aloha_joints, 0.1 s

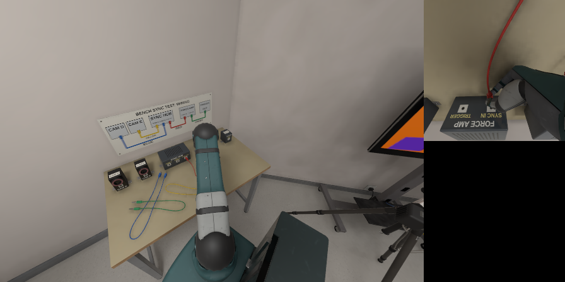R joints 47 56 99 -22 -156, 495 -506 39, 48 -86 -17, 18 28 -94, 2, tips 15 34 124, 16 58 126, 7 45 63. Torso joints 635. Base. Head -53 39. Camera -9 104 817, 46 -62 -63, -80 -60 0
[0.820, 0.985, 1.736, -0.375, -2.728, 0.02, 0.015, 0.034, 0.124, 0.016, 0.058, 0.126, 0.007, 0.045, 0.063, 0.635, 0.000, 0.000, 0.000, -0.926, 0.687]

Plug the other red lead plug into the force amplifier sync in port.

[0.818, 0.989, 1.724, -0.367, -2.732, 0.00, 0.015, 0.042, 0.122, 0.017, 0.050, 0.123, 0.007, 0.044, 0.064, 0.635, 0.000, 0.000, 0.000, -0.925, 0.687]
